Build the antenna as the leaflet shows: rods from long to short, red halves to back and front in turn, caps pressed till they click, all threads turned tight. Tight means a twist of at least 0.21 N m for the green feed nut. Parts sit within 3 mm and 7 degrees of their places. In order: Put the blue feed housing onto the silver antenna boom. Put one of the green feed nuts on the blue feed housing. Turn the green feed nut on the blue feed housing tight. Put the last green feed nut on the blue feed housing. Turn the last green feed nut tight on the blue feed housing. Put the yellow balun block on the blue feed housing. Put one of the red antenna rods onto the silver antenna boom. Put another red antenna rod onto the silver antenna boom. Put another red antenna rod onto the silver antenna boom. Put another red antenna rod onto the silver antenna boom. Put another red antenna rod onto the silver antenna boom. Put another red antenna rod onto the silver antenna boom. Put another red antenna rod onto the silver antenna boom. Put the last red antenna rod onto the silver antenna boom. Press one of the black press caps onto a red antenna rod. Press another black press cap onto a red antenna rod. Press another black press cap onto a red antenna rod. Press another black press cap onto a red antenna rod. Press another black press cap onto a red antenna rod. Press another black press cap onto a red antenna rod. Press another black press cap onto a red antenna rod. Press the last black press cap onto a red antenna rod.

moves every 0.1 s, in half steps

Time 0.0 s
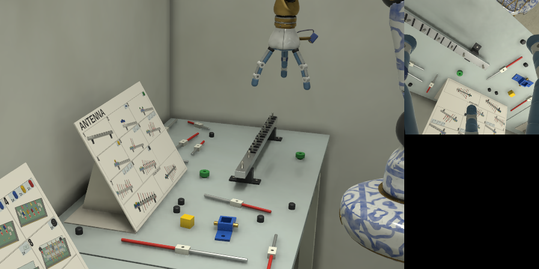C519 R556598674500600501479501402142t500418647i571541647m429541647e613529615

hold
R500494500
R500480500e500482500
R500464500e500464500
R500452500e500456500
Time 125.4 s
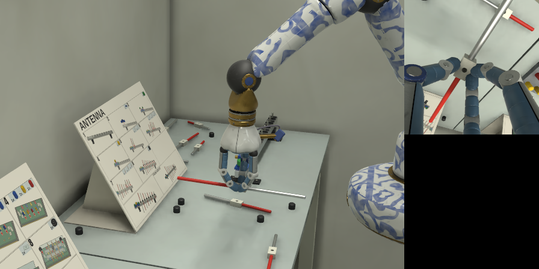C519 R521634573499600500471499404009t500475646i506504646m495504645e589526587

R561476525
R532488513
R510496504
hold
hold
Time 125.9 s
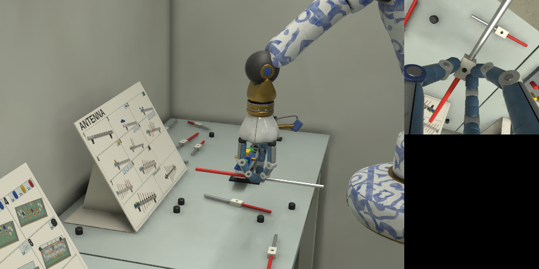C519 R530631576500600500471500404009t500475646i506504646m495504645e596522590

hold
B502495500
B506487500
R500498506 B511479500
B516470500
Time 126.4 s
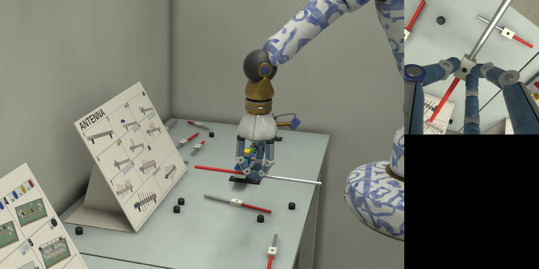C519 R529631582500600500471500404009t500475646i506504646m495504645e595522595

B519462500
B522456500
B525450500
B528445500
B530441500
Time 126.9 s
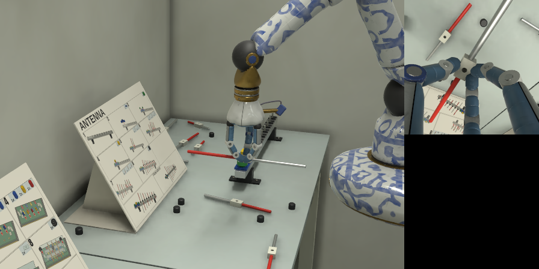C519 R524631610500600500471500404009t500475646i506504646m495504645e590522623

R500500502 B530440500
B531439501
B531440501
B529443500
B527446500
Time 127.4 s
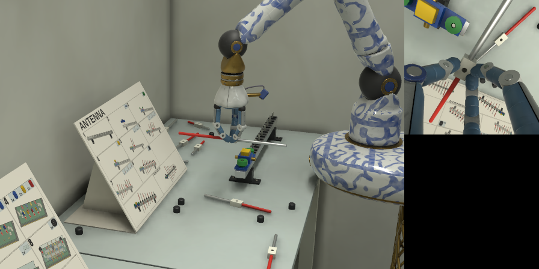C519 R517631645500600500471500404009t500475646i506504646m495504645e583522658

B524451500
B521458500
B518465500
B514472500
B510481500
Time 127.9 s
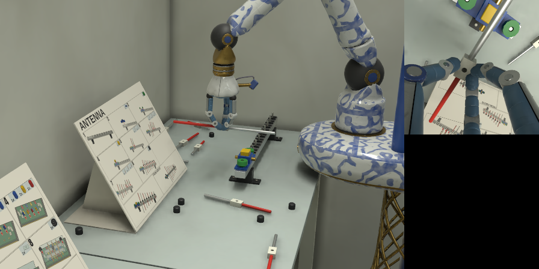C519 R513631669500600500471500404009t500475646i506504646m495504645e579522682

B505490500
hold
hold
hold
hold
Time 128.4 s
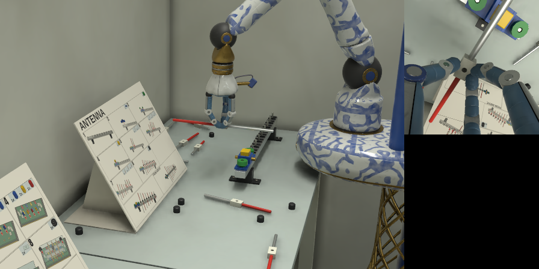C519 R513631672500600500471500404009t500475646i506504646m495504645e579522685

hold
R506502502
R528512513
R555524529
R577534540
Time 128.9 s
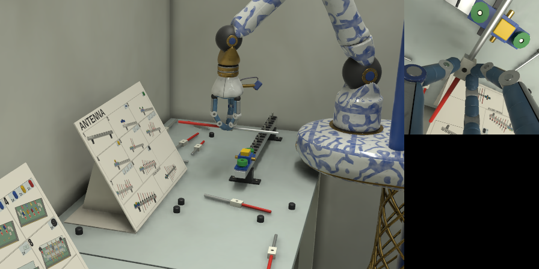C519 R519634675500600500471500404009t500475646i506504646m495504645e582520686

R585540544
R577536538
R561526529
R534514517
hold
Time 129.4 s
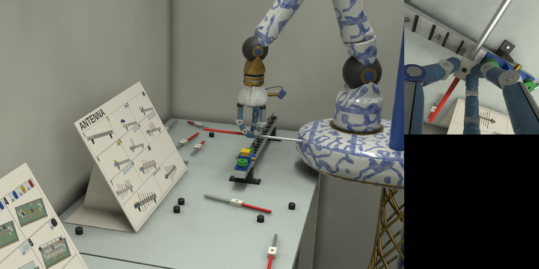C519 R537642683499600500471500404009t500475646i506504646m495504645e589517689

hold
hold
R500512500502500498500
R500524500506500498500
R500524500
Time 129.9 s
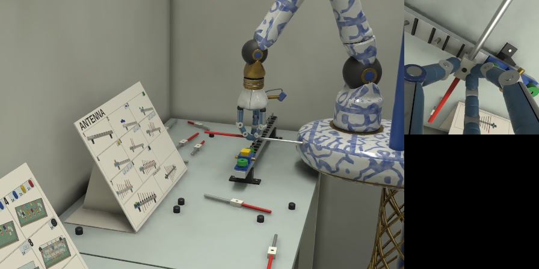C519 R537644683501600501471502404009t500475646i506504646m495504645e587518688

R500522500
R500524500
R500530500
R500526500
R500518500
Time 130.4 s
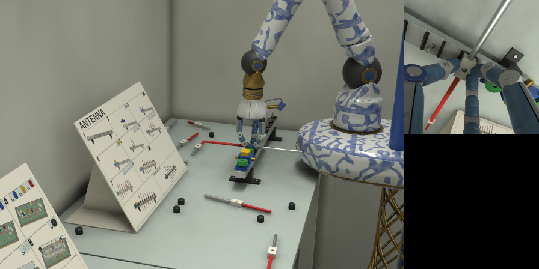C519 R537652683501600503471503404009t500475646i506504646m495504645e580521687

hold
R500502500
hold
hold
Rt500498499i499499498m501499498
Rt500492500i504502500m495502500
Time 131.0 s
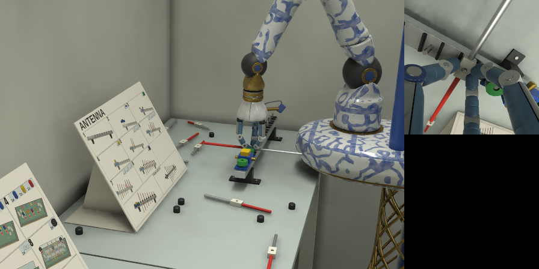C519 R537653683501600503471503404010t500474646i506504646m494504645e580521687

Rt500493499i504502500
Rt500492499i505503501m494503501
Rt500496500i506503501m494504501
Rt500499501i505503501m495503501
Ri506503501
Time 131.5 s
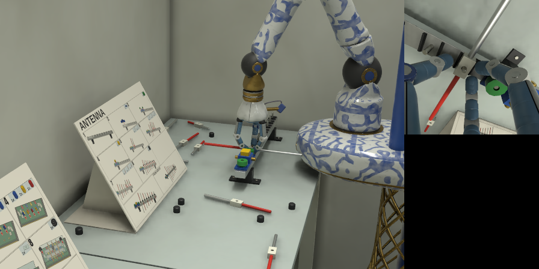C519 R537653683501600503471503404028t500465646i513507646m487508646e580521687

Rt500502501i507504502
Rt500501500i503502500
Ri499500500
hold
Ri498499500
R500494500
